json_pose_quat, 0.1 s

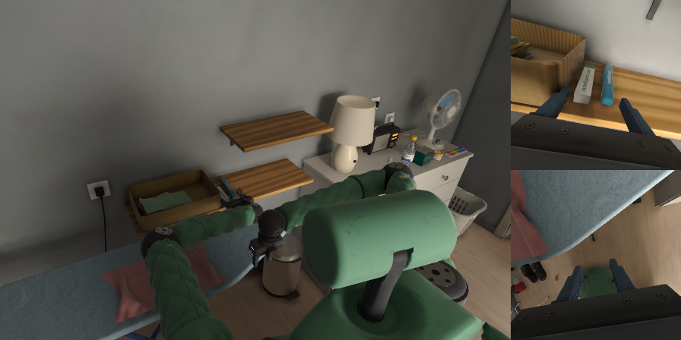R 570 -130 70, 18 0 -98, 0 -100 0, 49. L 1001 -226 28, 96 0 -26, 0 -100 0, 90. Base. Camera -119 344 975, 72 -45 -53, -50 -86 4
{"right": {"position": [0.570, -0.130, 0.070], "rotation": [0.001, -0.996, 0.001, -0.089], "gripper": 0.049}, "left": {"position": [1.001, -0.226, 0.028], "rotation": [0.000, -0.795, 0.002, -0.607], "gripper": 0.090}, "base": [0.000, 0.000, 0.000]}

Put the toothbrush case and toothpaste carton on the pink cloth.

{"left": {"position": [1.006, -0.226, 0.026]}}
